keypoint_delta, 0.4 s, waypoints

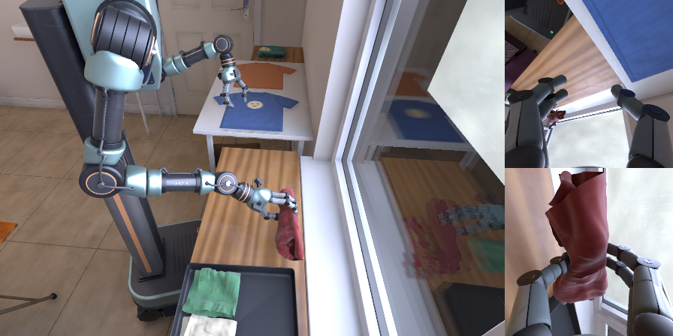R 120 717 598, 85 53 -3, 53 -85 -6, 45, tips 0 -32 146, 12 30 147, -12 30 147. L -59 604 1120, 22 92 -33, 72 7 69, 65, tips 0 42 145, 12 -40 146, -12 -40 146. Base. Camera 846, 1 66 75, 100 -1 0

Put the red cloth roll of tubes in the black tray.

R509471349456528501462571502t500512497i500491498m500491498 L500500500497499496503500502t500500500i500500500m500500500 B500500500
